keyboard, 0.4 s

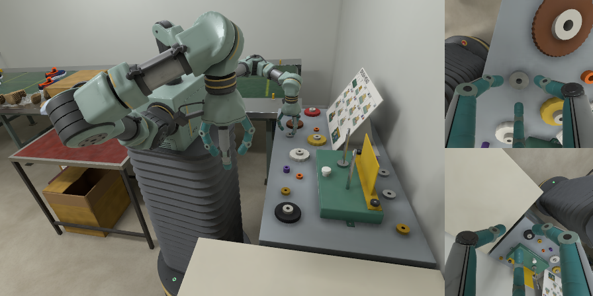R -20 332 489, 0 100 0, 5 0 100, 52, tips 0 -34 146, 30 17 146, -29 17 146. L 279 691 1200, 0 100 -1, 77 0 64, 59, tips 0 38 147, 32 -19 146, -33 -19 146. Base. Camera 736, -5 54 84, 100 10 0

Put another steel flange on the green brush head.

R> x1 L> a1 f3 w1
